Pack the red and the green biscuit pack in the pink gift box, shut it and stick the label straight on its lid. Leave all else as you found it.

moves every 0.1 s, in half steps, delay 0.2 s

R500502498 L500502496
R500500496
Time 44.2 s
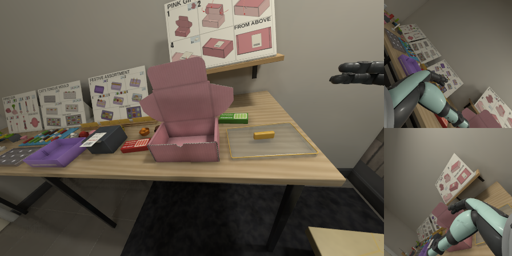C533 R545517282402485514514500599081t513490603i518589604m503590605e605587218 L389520276575483564565498424081t513510603i518411604m503411605e384587184 E526509

R498492494498496506500
R494482488496492514500e500494506
R494472482494486524500e504490502
R494460476490480534500e504490504
R496448470486474542500e504486506
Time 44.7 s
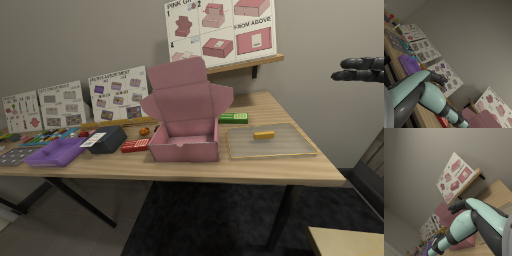C533 R544513280403478510510503599081t513490603i518589604m503590605e605586218 L389520275575483564565498424081t513510603i518411604m503411605e384587183 E526509

R500436466482466550500e506484508
R508428462476460560500e504482508
R518422462468452568500e504482508
R528416464462444574500e506478510
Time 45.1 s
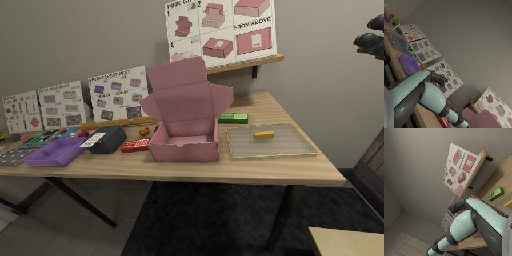C533 R545497272420441492479516596081t513490603i518589604m503590605e607582219 L389520275575483564565498424081t513510603i518411604m503411605e384587183 E526509

R540418470457436578500e506478510
R552420480451430582500e504476510
R560426492445422588500e504474510
R566436506441416592500
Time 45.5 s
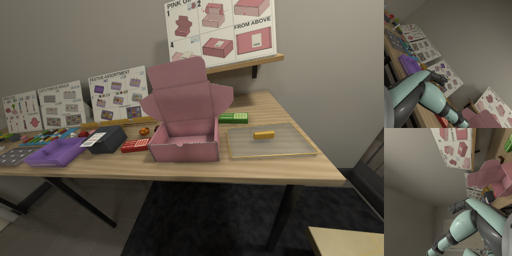C533 R555477266472404493428517567081t513490603i518589604m503590605e609576219 L389520275575483564565498424081t513510603i518411604m503411605e384587183 E526509

R570452524437412594500
R566468538435410596500
R558486548433408598500
R546506554433410600500e506466504
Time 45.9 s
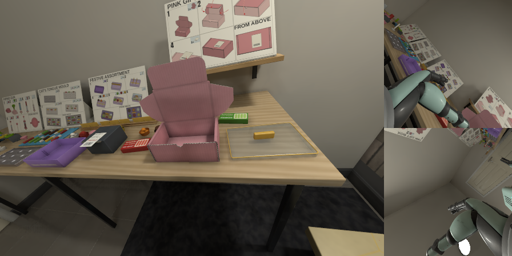C533 R572466273530415543405471508081t513490603i518589604m503590605e611569220 L389520275575483564565498424081t513510603i518411604m503411605e384587184 E526509

R532524558431416602500e510464498
R518540554431424602500e508464498
R504552546431432602500e506464498
R494562536431442600500e506464496
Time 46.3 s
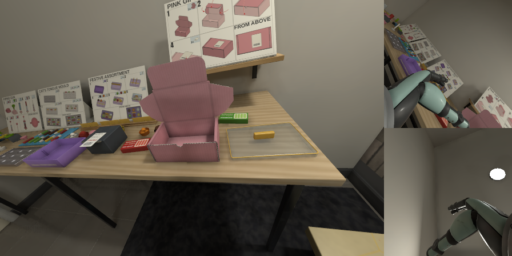C533 R580471286530470590448416489081t513490603i518589604m503590605e613561220 L389520275575483564565498424081t513510603i518411604m503411605e384587184 E526509

R484566522431452594500e506464496
R478568508431464588500e506466496
R476568496433474580500e506466494
R476564484436484570500e504470494
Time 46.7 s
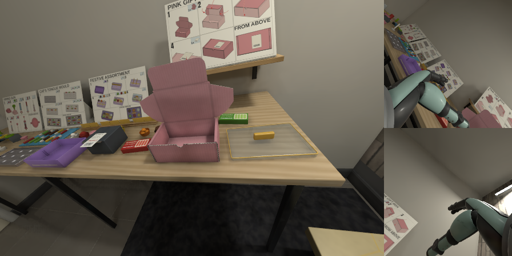C533 R577487294489529595516406531081t513490603i518589604m503590605e615554219 L389521276575483564565498424081t513510603i518411604m503411605e384587184 E526509

R478558476440490560500e502472496
R482550472444496552500e502474496
R486544468450500542500e500476498
R488538468456504534500e500480500
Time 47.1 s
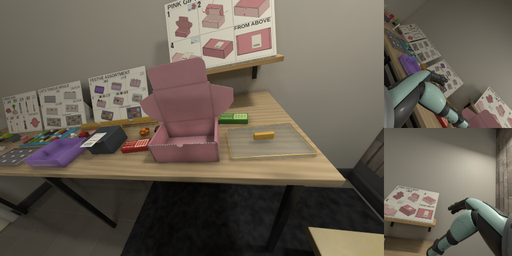C533 R571501290457555572550449570081t513490603i518589604m503590605e616549217 L389521276575483564565498424081t513510603i518411604m503411605e384587184 E526509

R490530468462506526500e500482500
R492524472468504520500e498484502
R494518476476504514500e498488502
R498514480482504510500e498494504
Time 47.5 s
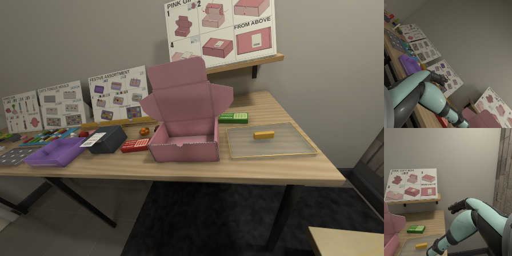C533 R568509282443562553561489578081t513490603i518589604m503590605e616544215 L389520276575483564565498424081t513510603i518411604m503411605e384587184 E526509

R498508486488502506500e498496504
R498504492e498498504
R500502496498500500500e498502506
hold
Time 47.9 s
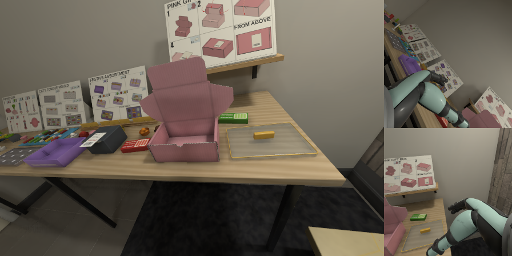C533 R567511280441564549563499578081t513490603i518589604m503590605e616543214 L389520276575483564565498424081t513510603i518411604m503411605e384587184 E526509

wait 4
R498502496
hold
hold
R500500496
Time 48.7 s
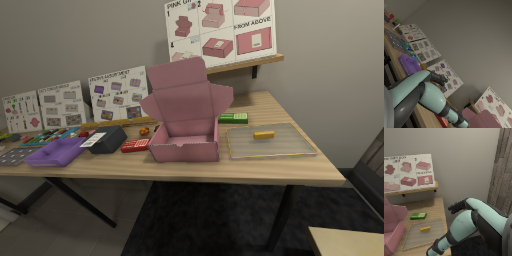C533 R567511279441565548563500578081t513490603i518589604m503590605e616543214 L389520275575483564565498424081t513510603i518411604m503411605e384587184 E526509

R498494494e502488488 L498496496e492482494
R498482492502500500500e506462464 L496486494502500500500e494462482
R498468490e504444450 L496474492e492446474
R498460492e500434450 L496464492e488434472
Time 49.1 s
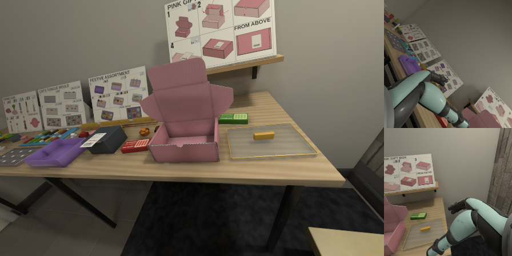C532 R567512280441564549563499577081t513490603i518589604m503590605e618541211 L389521277575482564564499424081t513510603i518411604m503411605e384587183 E526509

R498454494e494428454 L496456492e482424472
R500450496e492426462 L498452496500500500500e478416472
R500444498502500500500e490426470 L500444498e472406472
R500456498e490444482 L500456498e476424480
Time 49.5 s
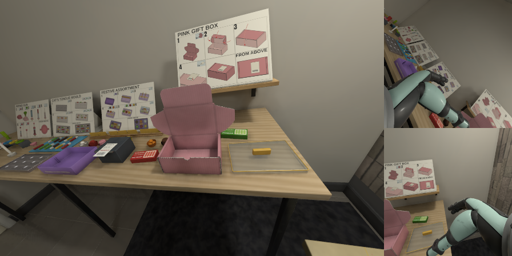C528 R572516287442564550564499577081t513490603i518589604m503590605e620541207 L394526287576481562563499422081t513510603i518411604m503411605e385589188 E526509

R500462498e490450486 L500462498e480432484
R500460498e490444484 L498460498e480426481
R498460496e490446486 L498460496e478424483
R500458498e488446490 L498458496e476422483
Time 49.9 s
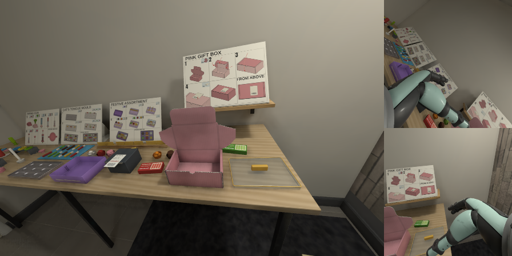C525 R575520293442564551565499576081t513490603i518589604m503590605e621541207 L397530294577481562562499422081t513510603i518411604m503411605e384587191 E526509

R502458500e488444490 L498458498e473420485
R502462500e488446490 L500462500e473420485
R500460500e488448492 L500460498e473416485
R500460498e488448494 L498458496e473414485
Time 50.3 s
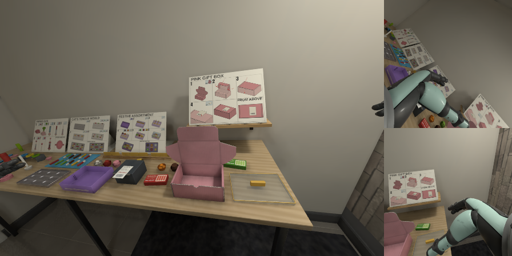C521 R580526302442564551566499575081t513490603i518589604m503590605e623545210 L402536305577481561562499421081t513510603i518411604m503411605e383588198 E526509

R500462498e488448495 L498460498e473414487
R500466500498502500500e490454498 L498464498e474418489
R500464500e490454498 L498464498e476414489
R500468500500500500500e492458496 L498468498e478420491
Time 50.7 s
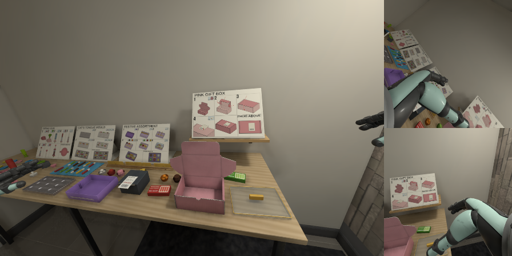C518 R584529308443564551567499575081t513490603i518589604m503590605e624546214 L406539312578481560561499421081t513510603i518411604m503411605e382585202 E526509

R502474500e492466498 L498474498e480428493
R502474500e492464498 L498474498498500500500e480424493
R500480500e492466496 L496478496e482430495
R500492498e498476496 L496490496e486452497
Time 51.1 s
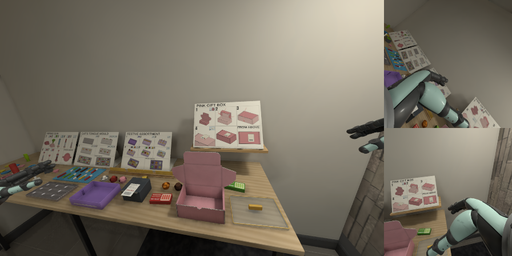C516 R586532313443564551567500575081t513490603i518589604m503590605e624545216 L409541317578482560561498421081t513510603i518411604m503411605e380578204 E526509

R502500498 L496500498
R502504500498500500500
R500500500
hold
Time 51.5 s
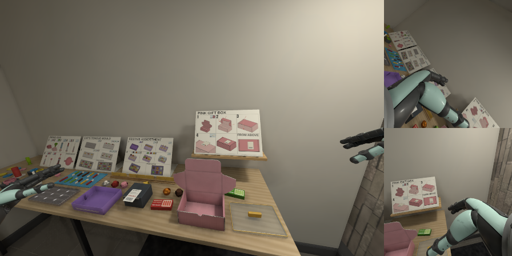C516 R588535315443565551567500575081t513490603i518589604m503590605e625546217 L410544320578482560561498421081t513510603i518411604m503411605e380577206 E526509

hold
B502501502
L496500492 B509507509
B519517519
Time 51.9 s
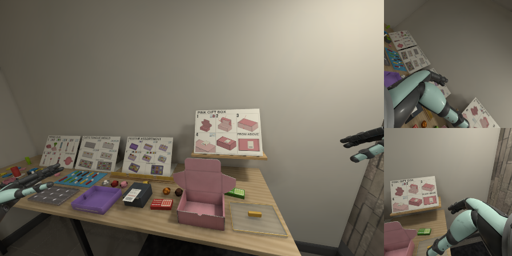C516 R588535315443565551567500575081t513490603i518589604m503590605e625546217 L410544320578482560561498421081t513510603i518411604m503411605e380577206 E526509

B529526530
B536533538
B541537542
B543539544
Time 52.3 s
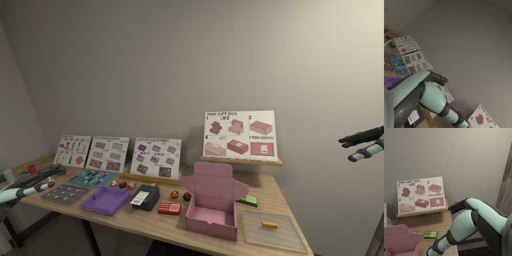C515 R588535316443564551567500575081t513490603i518589604m503590605e624546219 L410544321578482560561498421081t513510603i518411604m503411605e378577208 E526509

B541537542
L494498486 B535531537
B527524529
B518516518
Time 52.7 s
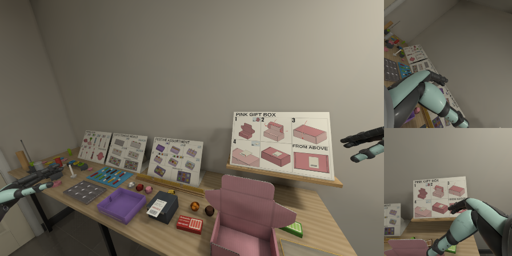C516 R587535314443565550567500575081t513490603i518589604m503590605e625546210 L410544319578483561561498421081t513510603i518411604m503411605e380576202 E526509

B507507507
hold
hold
hold
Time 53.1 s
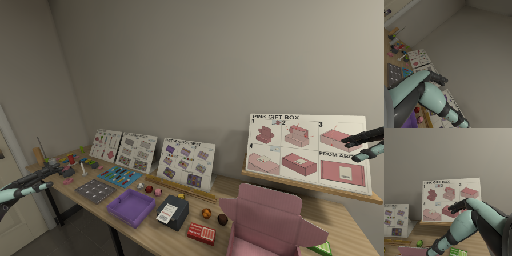C516 R588535315443565551567500575081t513490603i518589604m503590605e626546217 L411544320578482560561498421081t513510603i518411604m503411605e381577206 E526509

hold
hold
hold
hold
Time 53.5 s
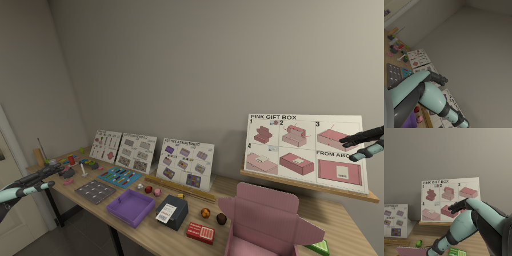C516 R588535316443565551567500575081t513490603i518589604m503590605e625546218 L410544320578482560561498421081t513510603i518411604m503411605e380577207 E526509

hold
hold
L521532515500512508500t500497501i500503501m500503500e494548534
L544562534503524516500t500495501i500505501m500505500e498606576
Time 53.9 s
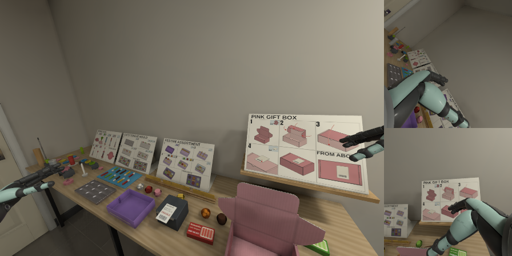C515 R588535316443565551567500575081t513490603i518589604m503590605e625546218 L410544320578482560561498421081t513510603i518411604m503411605e380577207 E526509

L554572543503528520500m500505500e505608588
L556574543503528522500t500495500i500504500m500505500
L560576539503528524500t500492501i500504501m500502500
L562574537503528526500t500498500i500502500m500502500
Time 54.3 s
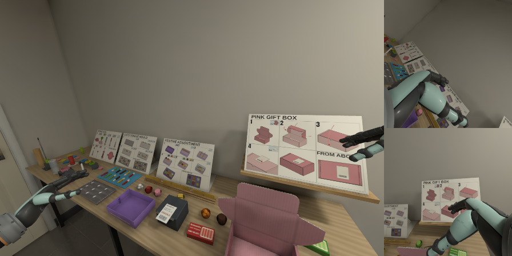C515 R588535316443565551567500575081t513490603i518589604m503590605e626546218 L423561330591494541541508409074t513504604i518417605m503417605e381599225 E526509

L562574537503526526500
L562574537503524526500
L562574537503524526500
L562576537503522528500
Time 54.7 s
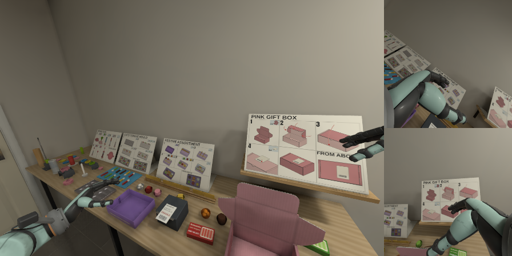C515 R588535316443565551567500575081t513490603i518589604m503590605e625546218 L436575338597509524522516404071t513502605i518419605m503418605e383608240 E526509

L564574535503520528500
L568572532501518528500
L570572530502516530500e510498568
L570572528502514532500e512496567
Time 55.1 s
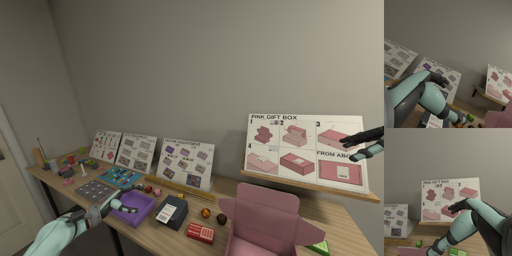C515 R588535316443565551567500575081t513490603i518589604m503590605e625546218 L453594347595530507500521402072t513503604i518419605m503418605e385612255 E526509

L573570524500514532500e514492569
L575568522500512532500e520492571
L577568520500510534500e526494573
L579566516498510534500e534496572
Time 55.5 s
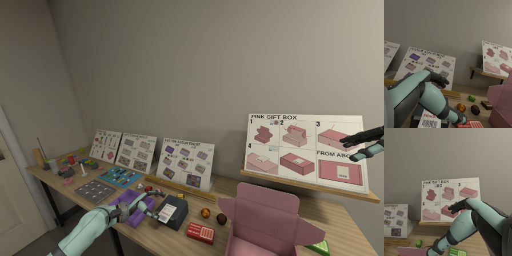C516 R588535316443565551567500575081t513490603i518589604m503590605e625546218 L467608353587549497486519403072t513503604i518419605m503418605e389612270 E526509

L583564510496510532500e544500572
L584562506496508532500e554504567
L580562502496508534500e561508561
L574564500496508532500e565510555
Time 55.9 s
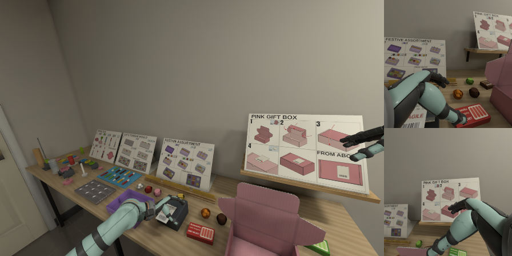C516 R588535316443565551567500575081t513490603i518589604m503590605e625546217 L485623356572568488474511404072t513503604i518419605m503418605e398612285 E526509

L558562499495506528500
L542554498497504522500
L520532499499502512500
hold
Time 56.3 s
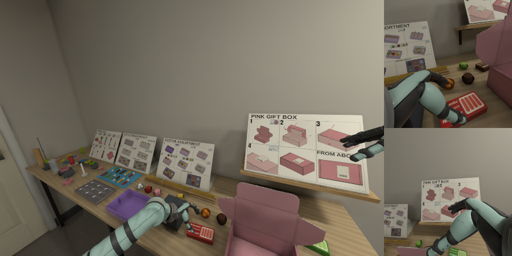C516 R588535315443565551567500575081t513490603i518589604m503590605e625546217 L498637356555582481467500406072t513503604i518419605m503418605e409614295 E526509

L498502498
hold
hold
hold
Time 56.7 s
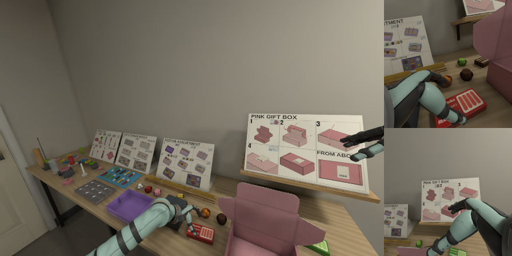C516 R588535315443565551567500575081t513490603i518589604m503590605e625546217 L499637356554582481467500406072t513503604i518419605m503418605e410615295 E526509

hold
L498502498
hold
hold
hold
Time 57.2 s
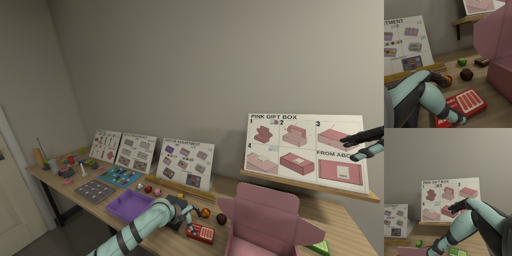C516 R588535315443565551567500575081t513490603i518589604m503590605e625546217 L498638356554582481467500406072t513503604i518419605m503418605e410615295 E526509

L504514492
L509526485500502500500
L513528485
L513528487
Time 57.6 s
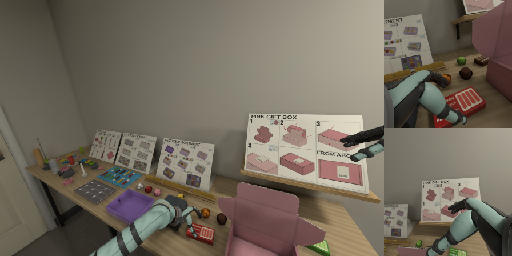C516 R588535315443565551567500575081t513490603i518589604m503590605e625546217 L500641355554582481466500406072t513503604i518419605m503418605e411616294 E526509

L511526489
L512520491
L508512496
hold
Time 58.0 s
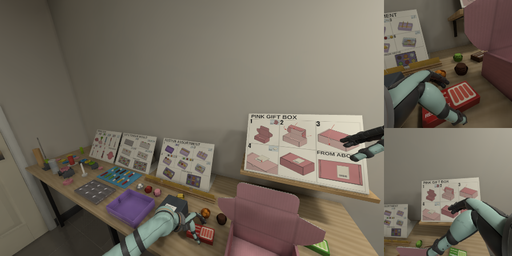C516 R588535315443565551567500575081t513490603i518589604m503590605e625546217 L503646353554582480466500406072t513503604i518419605m503418605e413619293 E526509

hold
Lt500497500i500502500m500503500
Lt500492500i500508500m500508500
Lt500488500i500512500m500512500
Lt500489500i500511500m500511500
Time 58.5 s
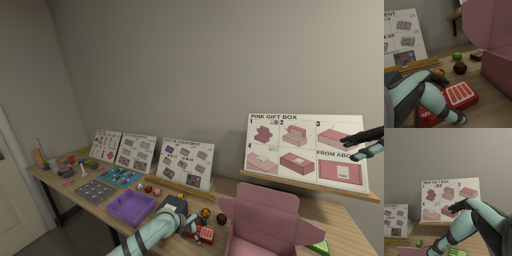C516 R588535315443565551567500575081t513490603i518589604m503590605e625546217 L503646353554582481466500406062t513498605i518424605m504423605e414619293 E526509

Lt500494500i500503500m500502500
Lt500486499i500507500m500503500
Lt501477497i500513499m500506499
Lt501477496i499515498m500508499
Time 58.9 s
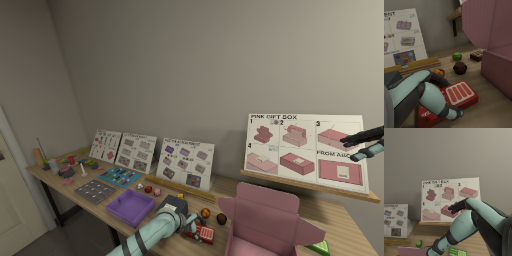C516 R588535315443565551567500575081t513490603i518589604m503590605e625546217 L503646353554582480466500406049t513491605i518430606m504429605e414619293 E526509

L498498498t502476495i499518497m500511498
L498484498
L496468500t502476495i500518497
L494456500
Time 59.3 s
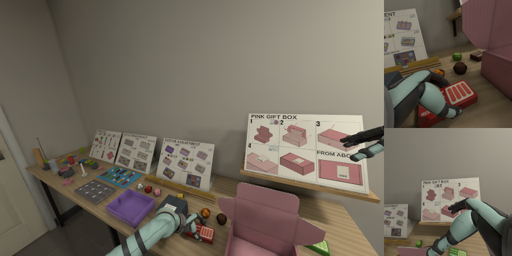C516 R588535315443565551567500575081t513490603i518589604m503590605e625546217 L503645353554582480466500406046t513489605i517431605m503430605e413619293 E526509

L492450500
L490446503
L488448505
L492468502
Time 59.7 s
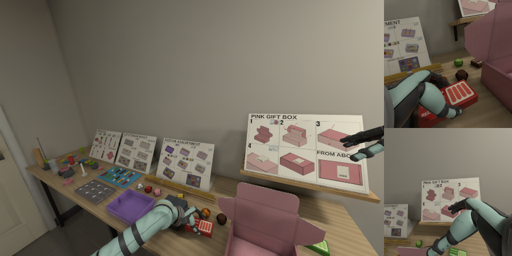C516 R588535315443565551567500575081t513490603i518589604m503590605e625546217 L501634354554582481466500406046t513489605i518431605m503431605e411614296 E526509

hold
hold
hold
E494509
E477533
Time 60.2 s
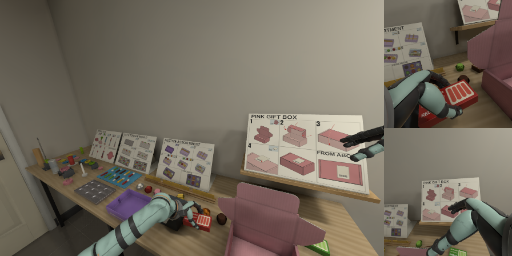C516 R588535315443565551567500575081t513490603i518589604m503590605e625546217 L500630354554582481466500406046t513489605i518431605m503431605e410612298 E526509

E455565
E436593
E429604
E435594
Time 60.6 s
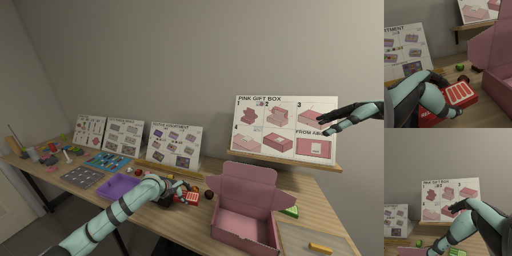C529 R573529329436565541554500584081t513490603i518589604m503590605e625541238 L480624354556582489481500402046t513489605i518431605m503431605e400606284 E517522

E455565
hold
hold
hold
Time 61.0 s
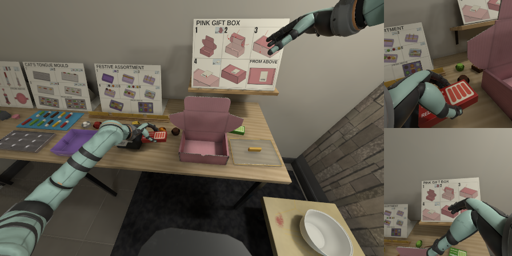C549 R548522347428565525533500594081t513490603i518589604m503590605e619534270 L452617349557582502504500400046t513489605i518431605m503431605e389599263 E504541

hold
hold
hold
L521476485500502500500
L548452471500502498500
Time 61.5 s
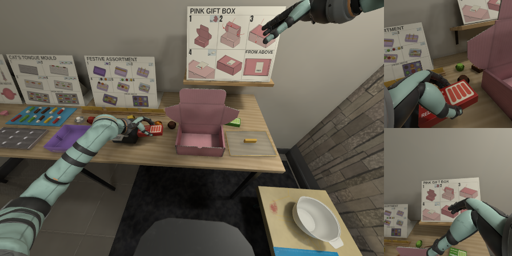C549 R547522348428565525532500595081t513490603i518589604m503590605e619533272 L451616349557582503505500400046t513489605i518431605m503431605e389599262 E504542

L570452464502502498500e521504525
L584462460502504498500e536512530
L594470461500504498500
L598480465500504498500
